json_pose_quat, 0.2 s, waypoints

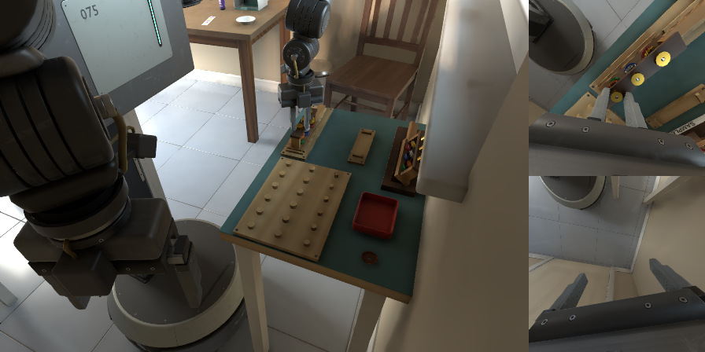R 480 -370 272, 0 0 -100, 88 47 0, 110. L 382 278 72, 0 0 -100, 79 62 0, 27. Camera 696 -455 588, -39 64 -66, 88 48 -5
{"right": {"position": [0.480, -0.370, 0.272], "rotation": [0.000, -0.517, -0.856, 0.000], "gripper": 0.110}, "left": {"position": [0.382, 0.278, 0.072], "rotation": [0.002, 0.437, 0.900, 0.001], "gripper": 0.027}}

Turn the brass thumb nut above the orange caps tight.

{"left": {"position": [0.381, 0.277, 0.072], "rotation": [0.002, 0.168, 0.986, 0.001]}}
